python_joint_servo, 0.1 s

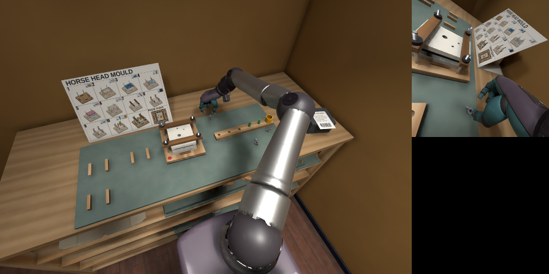R joints 45 74 57 57 -20 59 -76, 675 -110 72, 0 1 -100, 46 89 0, 16, tips 15 25 124, 15 69 125, 6 43 74, -10 40 66, -21 39 60. Torso joints 712. Base. Camera 15 127 751, 59 -20 -78, -32 -95 0
arm.servo_j([0.777, 1.296, 1.000, 0.999, -0.347, 1.022, -1.319])
arm.gripper.move(0.016)
arm.move_thumb(0.015, 0.025, 0.124)
arm.move_index(0.015, 0.069, 0.125)
arm.move_middle(0.006, 0.043, 0.074)
arm.move_ring(-0.010, 0.040, 0.066)
arm.move_little(-0.021, 0.039, 0.060)
torso.move(0.712)
base.move(0.000, 0.000, 0.000)

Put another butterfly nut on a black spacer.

arm.servo_j([0.784, 1.325, 0.989, 0.982, -0.352, 1.000, -1.330])
